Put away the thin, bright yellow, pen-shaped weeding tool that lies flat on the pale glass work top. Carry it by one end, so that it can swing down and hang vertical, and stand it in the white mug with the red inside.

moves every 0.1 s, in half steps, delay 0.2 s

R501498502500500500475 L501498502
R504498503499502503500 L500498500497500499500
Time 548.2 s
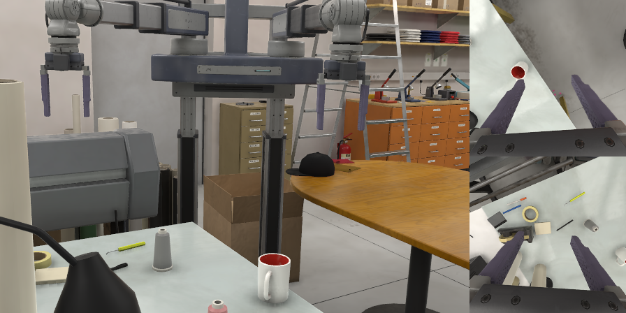C512 R400542561500600500600500507080e409479585 L558542534500600500600500507080e556479559

R510498506500506504500 L502498499496500500500
R522496512498514510500 L501496497488500499500
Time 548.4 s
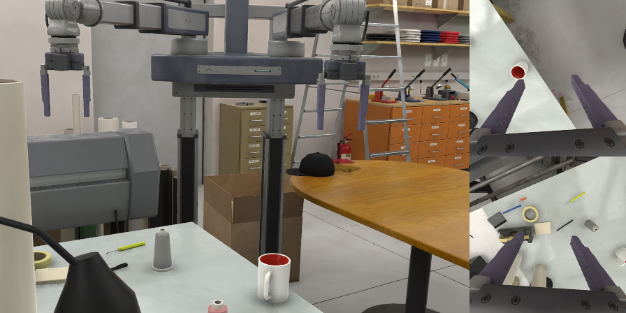C512 R400542561499600500600501506073e410479585 L558542534500600499600500507080e556479559

R531496518497522517500 L502496495479500499500
R539494523495528521500 L502492490474500497500
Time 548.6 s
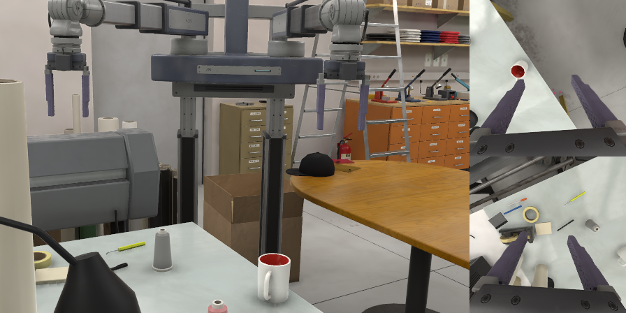C512 R402542562497600500600503502059e413479586 L558542533500600497600500507080e556479561

R541490524491530522500 L502488490472500498500
R539488525489530523500 L502486490472500498500
